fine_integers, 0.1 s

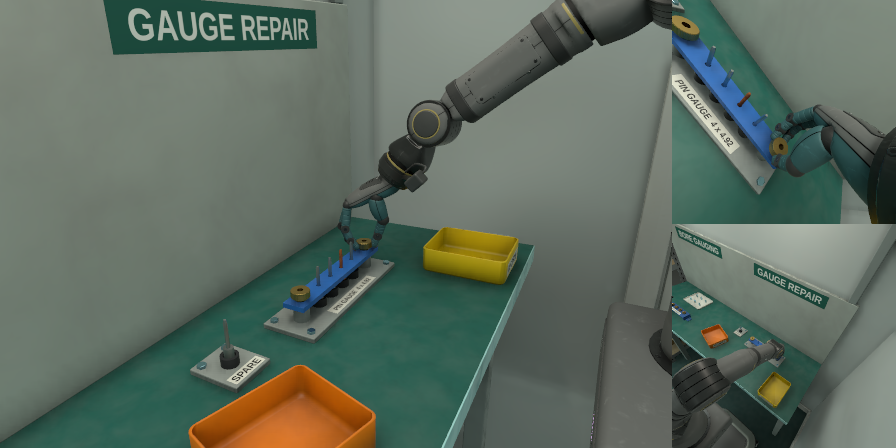R 524 -75 849, -2 -1 -100, 99 16 -2, 15, tips 7 26 103, 25 51 104, 9 56 105. Base. Camera 199 552 1142, 48 -80 -35, -86 -51 -3
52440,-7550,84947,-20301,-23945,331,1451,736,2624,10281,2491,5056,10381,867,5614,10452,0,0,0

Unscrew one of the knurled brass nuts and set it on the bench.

52502,-7476,85196,-13073,-28544,70,52,1703,5666,8835,1781,3756,9897,453,3860,9751,-13,9,-1
